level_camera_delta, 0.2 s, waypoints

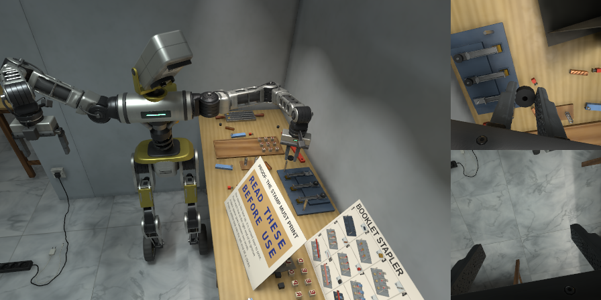R -563 588 702, 0 100 0, 99 0 15, 110. L 300 735 880, -1 100 0, -96 -1 26, 24. Base. Camera 1009, 2 63 78, 100 -4 0

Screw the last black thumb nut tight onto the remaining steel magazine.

R500500500 L535527520500477499494 B500500500
